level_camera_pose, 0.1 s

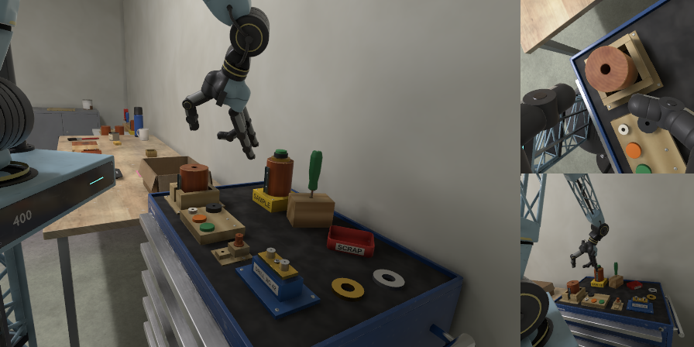R -126 122 812, -35 85 40, 93 37 3, 50, tips 0 -43 170, 30 123 159, 0 30 160, -30 123 159. Camera 339, 2 27 96, 100 -7 0
R469531453465585540593537503050t500500500i500500500m500500500r500500500

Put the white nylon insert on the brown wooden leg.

R468537448473592530595530494039t500511489i500502498m500498500r500502498
